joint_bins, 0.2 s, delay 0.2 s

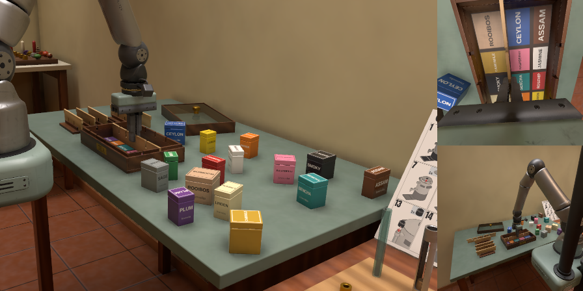R joints -31 32 -10 125 14 24 98, 418 156 44, 0 0 -100, -100 -4 0, 4. Torso joints 530. Base. Camera -101 -936 411, 56 77 -31, 81 -58 4

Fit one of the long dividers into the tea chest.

128 128 128 128 128 129 128 37 128 128 128 128
